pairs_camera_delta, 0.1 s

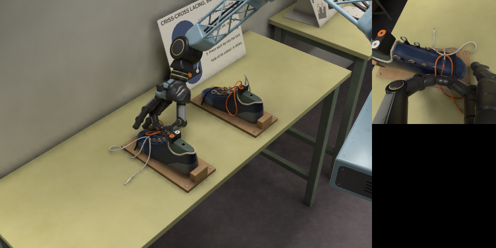R -73 26 1594, -27 96 4, -80 -24 56, 0, tips 0 -6 158, 30 95 176, 0 12 159, -30 105 172. Base. Camera 1087, -2 -77 -63

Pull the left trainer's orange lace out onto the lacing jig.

position x=+13 y=-6 z=+7 rotation rx=+3.4 ry=+2.6 rz=-1.6 grip=+1 thumb thumb_x=+0 thumb_y=+16 thumb_z=-12 index index_x=+0 index_y=-1 index_z=-1 middle middle_x=+0 middle_y=-24 middle_z=-16 ring ring_x=+0 ring_y=-5 ring_z=+3 | base forward=+0 left=+0 turn_left=+0.0
